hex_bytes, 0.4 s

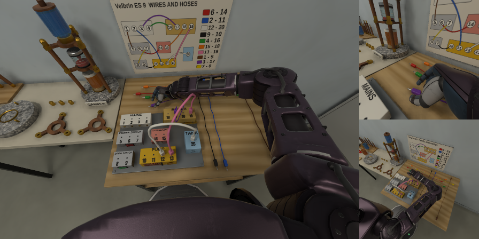R -120 480 405, -55 80 -23, -38 0 92, 15, tips 13 19 104, 13 58 105, 6 36 62, -8 34 55, -18 33 50. Base. Head -5 57. Camera 516, 0 84 54, 100 0 0

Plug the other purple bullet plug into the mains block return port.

7E581E81D800800800CF3800800800800800800800800800800800800800800800800800800800800
